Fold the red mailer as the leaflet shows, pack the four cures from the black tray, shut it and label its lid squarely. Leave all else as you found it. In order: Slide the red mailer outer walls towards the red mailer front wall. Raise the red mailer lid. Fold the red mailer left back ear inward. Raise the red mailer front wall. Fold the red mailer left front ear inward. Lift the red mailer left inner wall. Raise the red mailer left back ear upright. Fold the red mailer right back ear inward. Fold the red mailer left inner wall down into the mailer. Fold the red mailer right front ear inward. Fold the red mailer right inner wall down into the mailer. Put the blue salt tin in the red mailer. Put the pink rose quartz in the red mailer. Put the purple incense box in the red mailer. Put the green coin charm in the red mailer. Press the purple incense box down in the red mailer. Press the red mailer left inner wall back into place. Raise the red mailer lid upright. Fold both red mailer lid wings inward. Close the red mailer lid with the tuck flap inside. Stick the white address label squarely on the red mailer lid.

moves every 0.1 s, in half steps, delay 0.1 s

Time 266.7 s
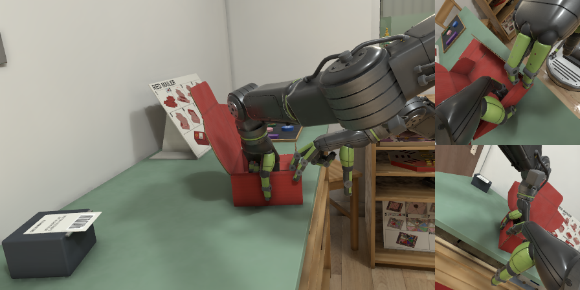C515 R551579440467594503410468530096t515488623i523597626m507607625r490540566l478539560e645563480 L522584447488596475462472412004t520464623i524444624m506447622r490457556l478458551e550521374

Ri490499500m514498499
hold
hold
R501502497502498499500
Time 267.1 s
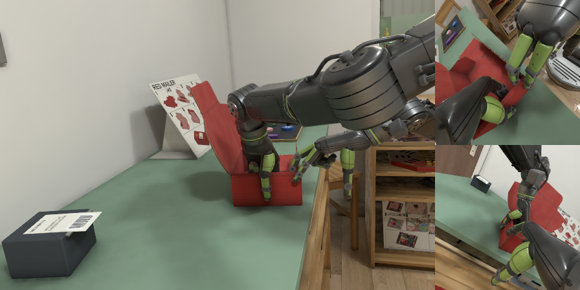C515 R551579440466594504411466530096t515488623i523597627m507607625r490540566l478539560e645563480 L522584447488596475462472412004t520464623i524444624m506447622r490457556l478458551e550521374

R501502497i499503499
Ri499500499m513497499
Ri498500500
Ri496500500
hold
Ri496500499
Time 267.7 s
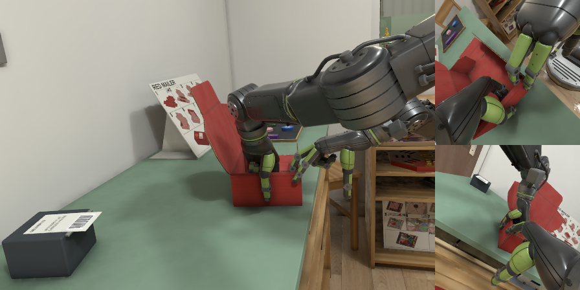C515 R551580440466594505411466531096t515488623i526598626m509607625r490540566l478539560e645563480 L522584447488596475462472412004t520465623i524444624m506447622r490457556l478458551e550521374

Ri497500499
hold
Ri497501500
Ri497501500
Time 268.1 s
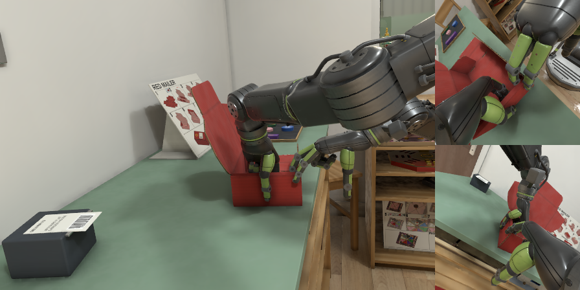C515 R551580440466594505411466531096t515488623i527598626m510607625r490540566l478539560e645563480 L522584447488596475462472412004t520465623i524444624m506447622r490457556l478458551e550521374

hold
Ri497500499
hold
Ri498500500m503499500 L502512499
Ri499501501m501500500 L502518499
Ri500501501m500501500 L504524498
Ri500501500m501500500 L503530496
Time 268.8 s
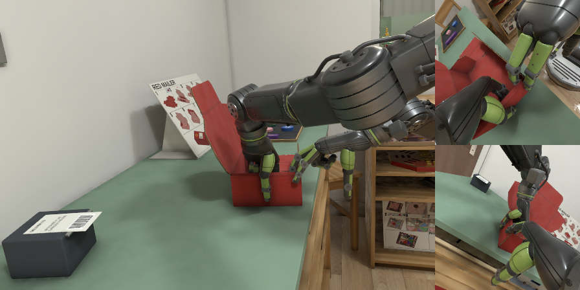C515 R551580440466594505411466530096t515488623i528599626m508608625r490540566l478539560e645563480 L522585447488596475462472412004t520465623i523445623m506447621r490457556l478458551e550521375

R499496498500494500500 L501532497
R503490501504490498500
R505484502506486499500 L503524496
R508482503506484499500m503500500
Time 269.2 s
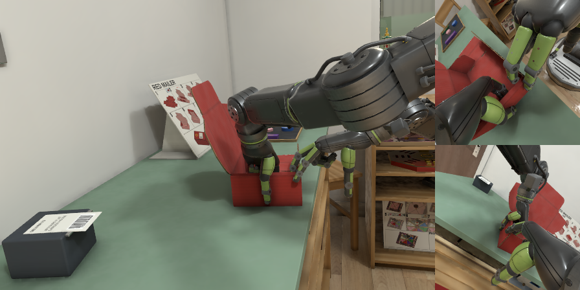C515 R552578440466594505409466524096t515488623i528599626m507608625r490540566l478539560e645562482 L522586447488596475462473412004t521465623i523446623m506448621r490457556l478458551e550522375

R507480501506484499500m504500500
R506480499506490499500
R505482497504498498500m505499499
R505484496504500498500i500502500
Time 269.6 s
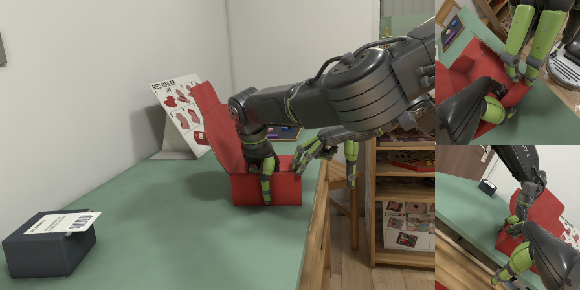C515 R554574440467594506408466518096t515488623i528599626m511608625r490540566l478539560e644562484 L522586447488596475462473412004t521466623i523446623m506448621r490457556l478458551e550522375

R504484498506500499500i498505499m498499500
R504484500506502499500i497505499m495500501
R504486500i497504499
Re493498503
